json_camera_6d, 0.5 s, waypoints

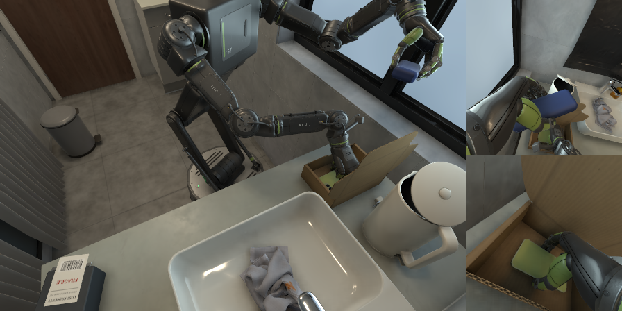R 394 77 870, 3 65 76, 44 68 -59, 67, tips 13 2 124, 24 84 126, 7 85 125, -10 43 56, -22 42 51. L 463 -229 635, -46 88 14, -78 -47 41, 50, tips 15 -12 125, 21 -77 125, 4 -77 125, -12 -78 122, -28 -77 109. Base. Camera 742, -2 -64 -77
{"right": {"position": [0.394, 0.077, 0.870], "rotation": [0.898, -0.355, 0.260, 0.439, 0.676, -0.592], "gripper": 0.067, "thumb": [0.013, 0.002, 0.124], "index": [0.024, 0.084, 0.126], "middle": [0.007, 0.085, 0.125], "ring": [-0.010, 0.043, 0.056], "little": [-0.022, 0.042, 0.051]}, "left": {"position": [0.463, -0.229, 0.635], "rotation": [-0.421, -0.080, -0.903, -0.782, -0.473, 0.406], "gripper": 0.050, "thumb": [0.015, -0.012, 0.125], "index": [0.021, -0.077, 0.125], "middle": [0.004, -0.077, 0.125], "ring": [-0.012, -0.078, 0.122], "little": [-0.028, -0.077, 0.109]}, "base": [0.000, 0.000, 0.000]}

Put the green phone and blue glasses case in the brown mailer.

{"right": {"position": [0.392, 0.079, 0.873], "rotation": [0.899, -0.352, 0.262, 0.438, 0.677, -0.592], "gripper": 0.089, "thumb": [0.014, -0.008, 0.124], "index": [0.024, 0.097, 0.126], "middle": [0.007, 0.097, 0.125], "ring": [-0.010, 0.043, 0.060], "little": [-0.022, 0.042, 0.054]}, "left": {"position": [0.463, -0.229, 0.635], "rotation": [-0.421, -0.081, -0.904, -0.782, -0.473, 0.406], "gripper": 0.035, "thumb": [0.016, -0.028, 0.123], "index": [0.021, -0.069, 0.124], "middle": [0.005, -0.071, 0.124], "ring": [-0.012, -0.076, 0.121], "little": [-0.027, -0.075, 0.109]}, "base": [0.000, 0.000, 0.000]}
